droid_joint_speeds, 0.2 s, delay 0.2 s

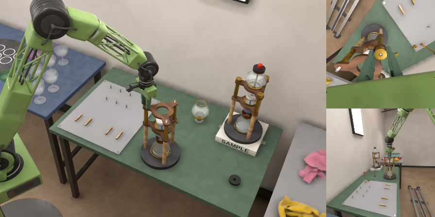R joints 14 24 111 0 45 168, 720 -170 317, 0 0 -100, 4 100 0, 29. Torso joints 571. Base. Camera 5 -1258 1556, 43 58 -69, 82 -57 4

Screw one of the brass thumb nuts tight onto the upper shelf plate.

[0.00, 0.00, 0.00, 0.00, 0.00, 0.00, 0.58, 0.000, 0.000, 0.000, 0.00]
